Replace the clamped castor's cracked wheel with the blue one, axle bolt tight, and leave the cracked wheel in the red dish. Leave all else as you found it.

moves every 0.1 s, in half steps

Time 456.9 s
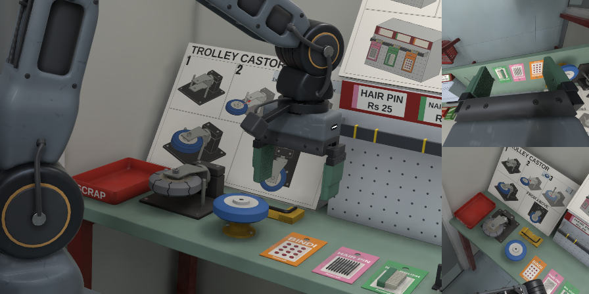C517 R533586490499600500416500554094e464502456

R500500500500500500460
R498500507500496500460
R497502517500492500460
R490504542500478500500
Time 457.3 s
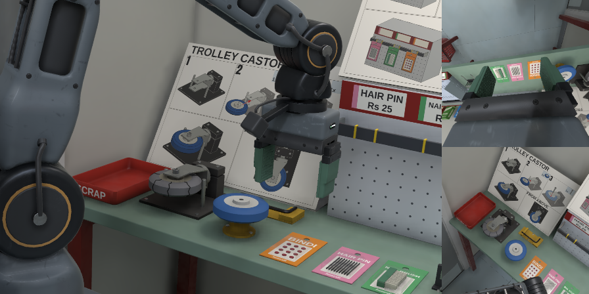C517 R533586493499600499414500550080e464502457

R484508573500462500460
R478512598500448500460
R474514613500440500460
R473514620501436499500
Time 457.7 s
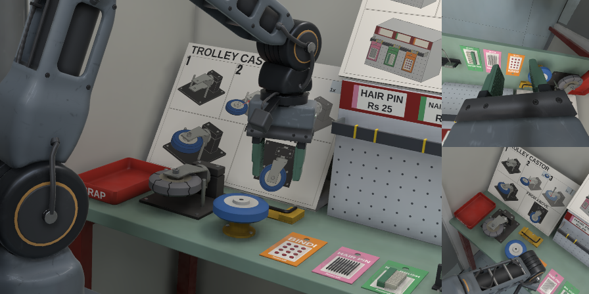C517 R528588514500600499401500514044e468504463

R473512622503436500500
R471514621501436501500
R471514621501436501500
R476516620501436499500
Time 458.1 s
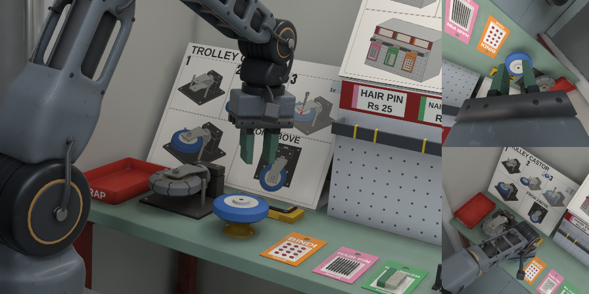C517 R522591539499600499405499468027e473508476

R483520616501440499500
R494528610503446500500
R506536605503450500500
R514540597501454499500
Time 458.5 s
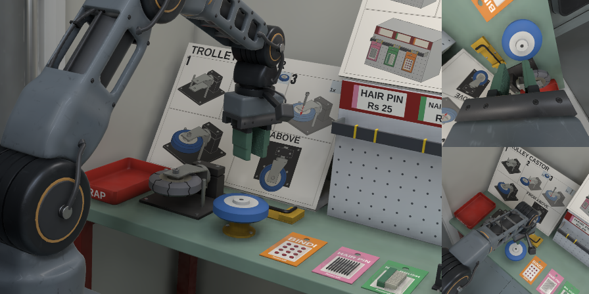C517 R521597561500600500424500435027e478518491

R519542595500458500500
R519546587500462500500
R516550575503466500500
R511552553503476500500
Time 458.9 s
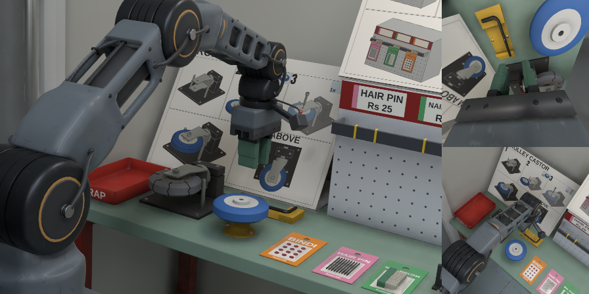C517 R524607578500600500444500417027e483535506

R508552528501488499500
R504542510
R503526503
R503512500
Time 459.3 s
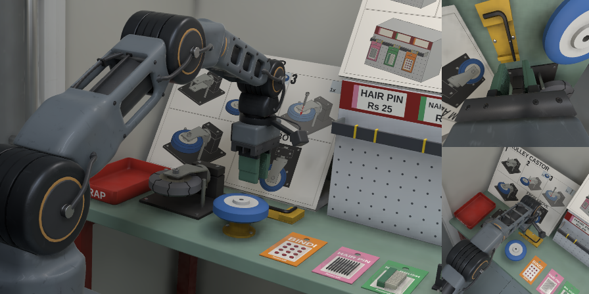C517 R525615581500600500446500416027e485542510

hold
hold
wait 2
R501504499
R504510499
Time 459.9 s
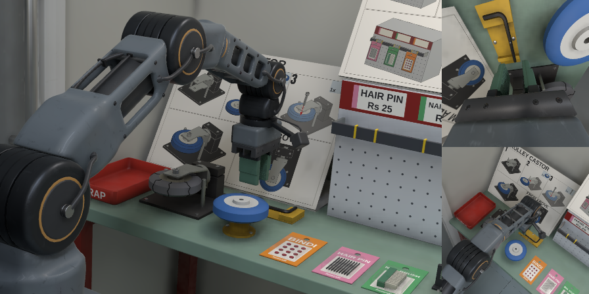C517 R525615580500600500446500416027e485542510

R509524497499498501500
R511536497
R510542499
R507542499
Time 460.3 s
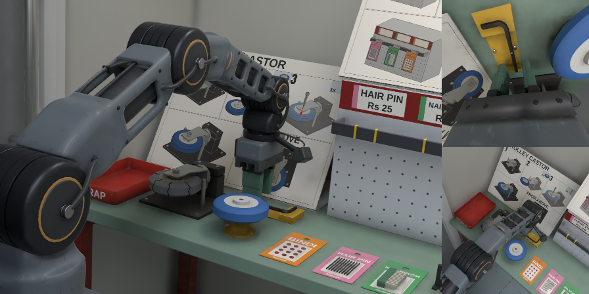C517 R527623580500600499447499415027e487546511

R504534499
R501526499
R500514500
R500506500
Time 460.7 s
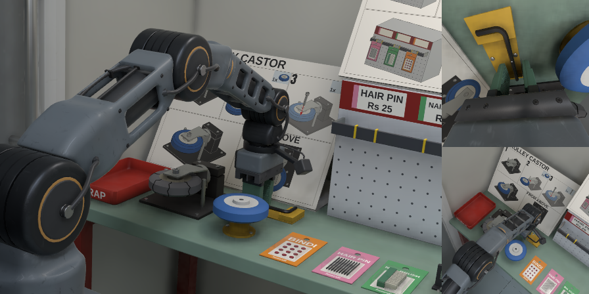C517 R528627580500600500447499415027e487548512

hold
R500502500500500500473
hold
hold
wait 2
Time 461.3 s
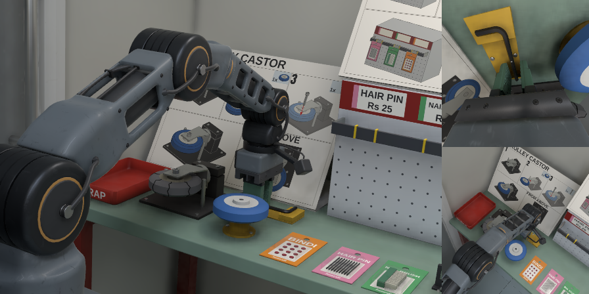C517 R527627580500600500447500415009e487548512

hold
hold
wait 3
R500500500
R500494500
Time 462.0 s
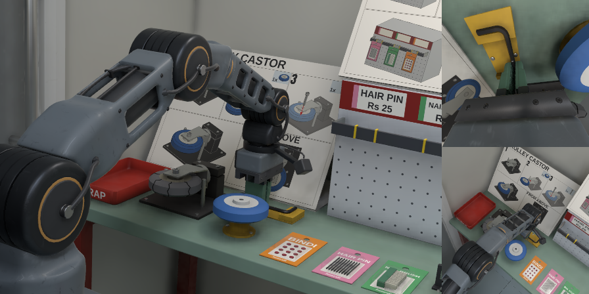C517 R528627580500600500447499415006e487548512

R500476500
R500456500503502500500
R496442498508514500500
R492440497516526502500
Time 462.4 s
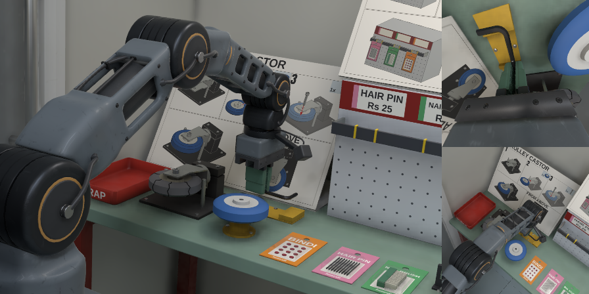C517 R527618580500600504442503419006e486543510

R485444495523542503500
R480454497530554505500
R479460495531558506500
R479462495532560508500
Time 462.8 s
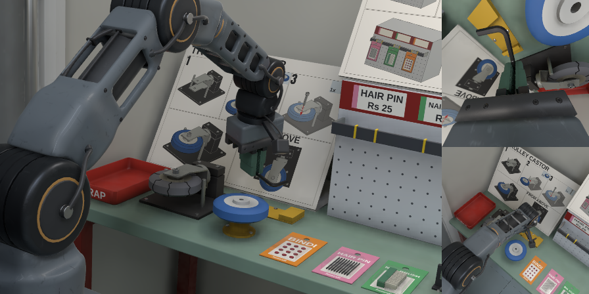C517 R523609579501597524415514449006e482529501

R480464494534560509500
R480464494534560509500
R482466492534560512500
R483468494534558512500
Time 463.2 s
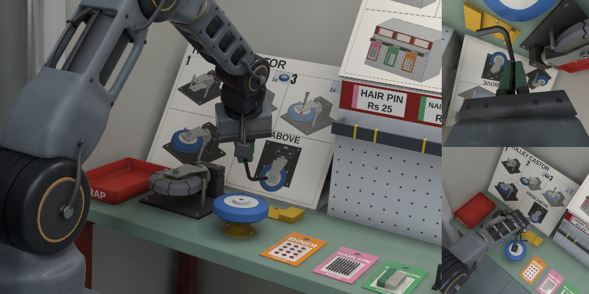C517 R519602578510589545401514494006e476518492

R483470494535558514500
R482472492536558515500
R483474491536556518500
R483476491536556518500
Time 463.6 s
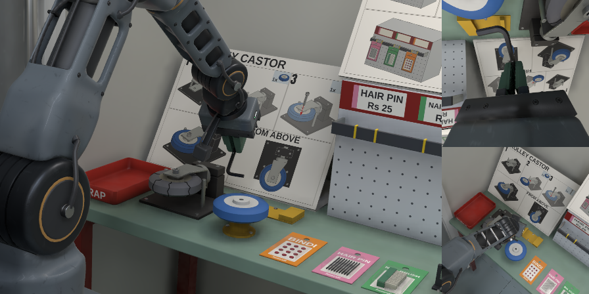C517 R516596576521578558405502532006e470512485

R483478491538554517500
R480480491539554518500
R482484490542552521500
R482486490542550521500
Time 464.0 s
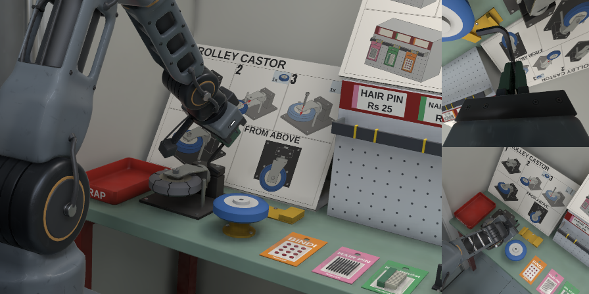C517 R512592574539562568430472565006e465508480

R480488491543550520500
R479490490545550521500
R479494490548548521500
R478498488549546520500
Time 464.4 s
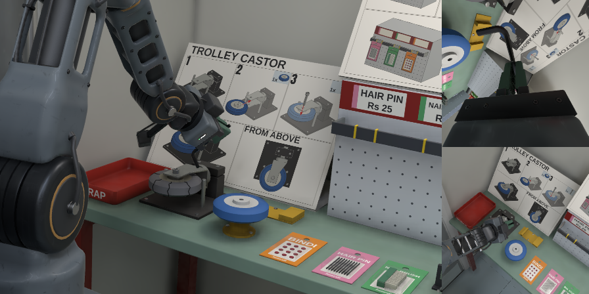C517 R507590571556546569462440570006e461507480

R479502487550544518500
R478504485552542517500
R478508485555542514500
R476512484555540511500
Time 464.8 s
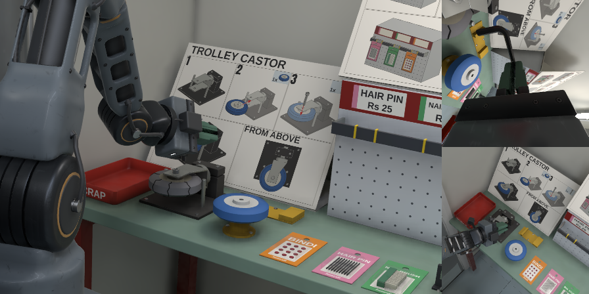C517 R503591568572528564489414550006e458509485

R476514484558538509500
R476514481559536504500
R476518484557532501500
R479522484548526498500
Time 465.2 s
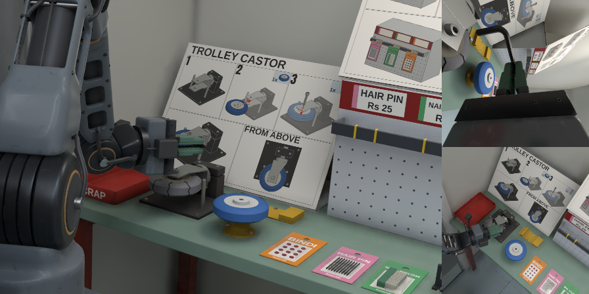C517 R498595565586507551500401512006e453516497

R488524490533516497500
R493526496518508499500
R499520499508504500500
R500512500
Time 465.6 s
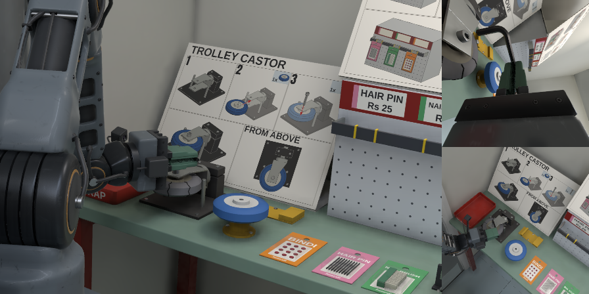C517 R496599564589500546500400500006e451523504

hold
hold
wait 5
R501500501500496500500
R506500503500490500500
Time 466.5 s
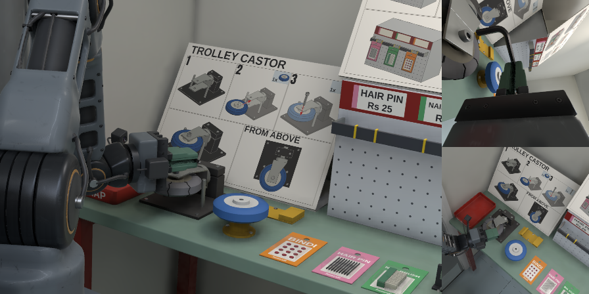C517 R496600564588500547500400500006e452523505

R511500506500482500500
R514500506500476500500
R511500506500480500500
R507500504500486500500
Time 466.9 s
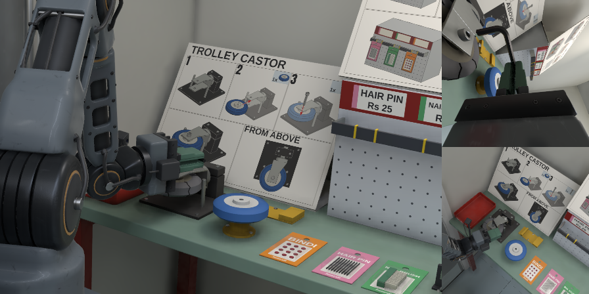C517 R499600565581500559500400500006e455522503

hold
hold
hold
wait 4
R500502500
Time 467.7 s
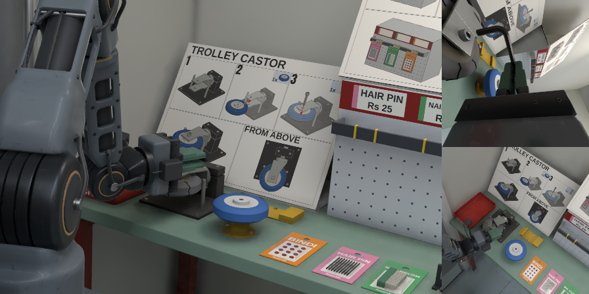C517 R499600565579500561500400500006e456521503

R500504500499500501500
R500508500
R500510500499502501500
R500510500
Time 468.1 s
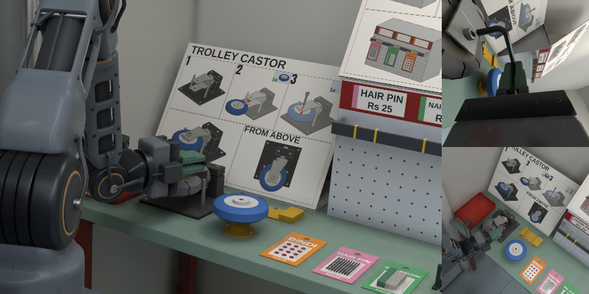C517 R499601565579501561501400501006e456522504

hold
R499502499
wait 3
R501500499
R501502499
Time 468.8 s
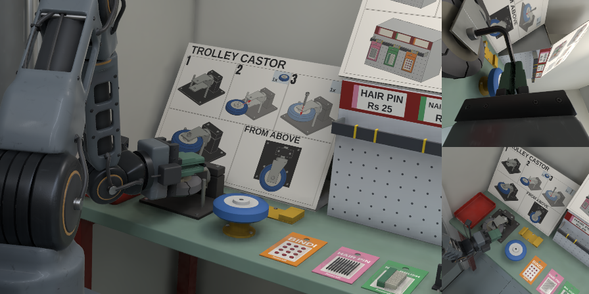C517 R499602565580501560501400501006e456523504

hold
hold
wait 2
R500502500
hold
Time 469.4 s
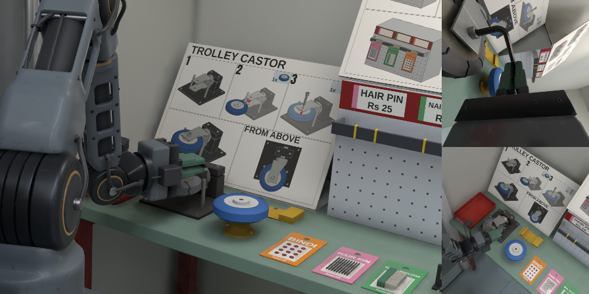C517 R499603565580501560501400501006e456523504

hold
hold
R500502500
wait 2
R501500501499500501500
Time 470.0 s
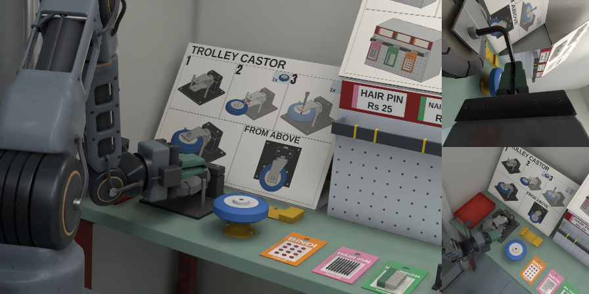C517 R499603565580501560501400501006e456523505

hold
hold
R501500501500496500500
R503500506500492500500
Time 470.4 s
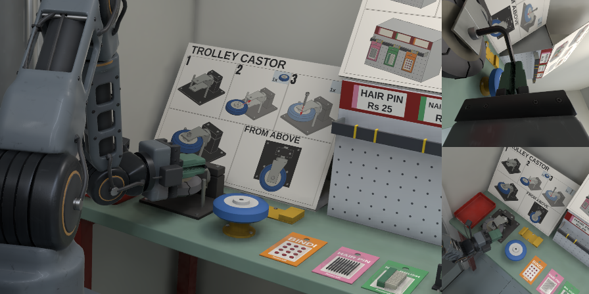C517 R499603565579502562502400501006e456523504

R506500506500488500500
R507500504500490500500
R501500499500498500500
R496500496500508500500
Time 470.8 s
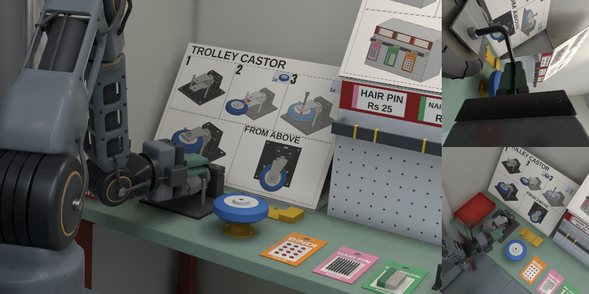C517 R500603566576502565502400501006e458522504

R490500493500514500500
R490500493500516500500
R490500493499516499500
R492500497500512500500
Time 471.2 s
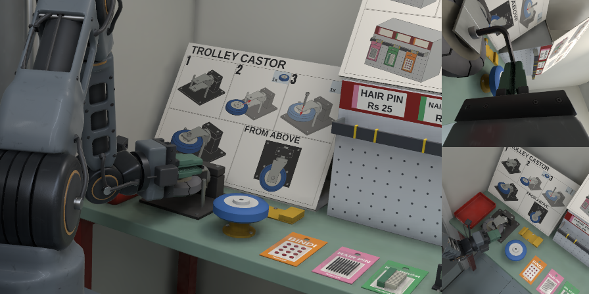C517 R498603564583502556501400501006e455523505

R499500501500502500500
R506500503500494500500
R508500503500490500500
R506500503500490500500
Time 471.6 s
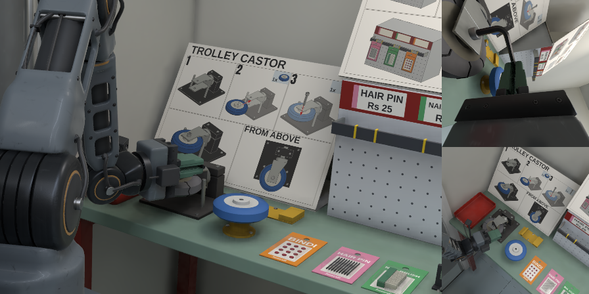C517 R498603565580502559502400501006e455523505

hold
hold
hold
R501500501
R503500503500494500500
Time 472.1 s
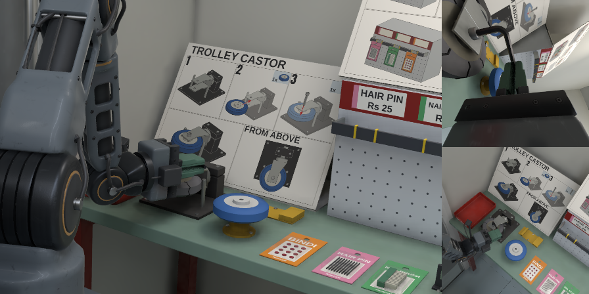C517 R499603565579502561502400501006e456523504

R506500506500488500500
R507500504500486500500
R507500504499488499500
R500502500500498500500
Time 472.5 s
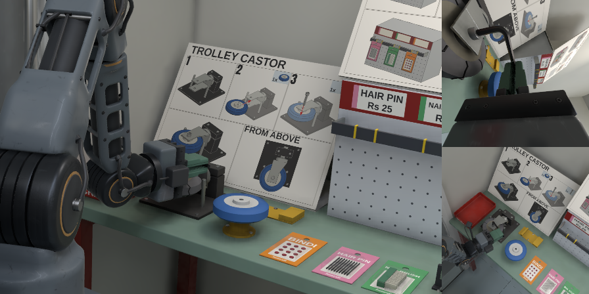C517 R500603566574502567501400501006e459522504

R494502494500512500500
R490502493500518500500
R490500493499518499500
R490500493500518500500
